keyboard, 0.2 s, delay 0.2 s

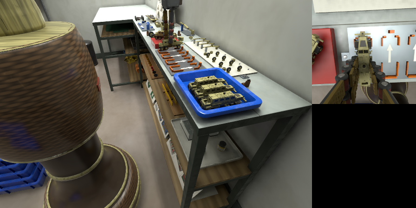R 55 204 742, 0 100 -1, 22 -1 -98, 21. Base. Camera 1052, -2 62 78, 100 4 0

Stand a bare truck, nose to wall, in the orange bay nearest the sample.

> f5 s1 x4
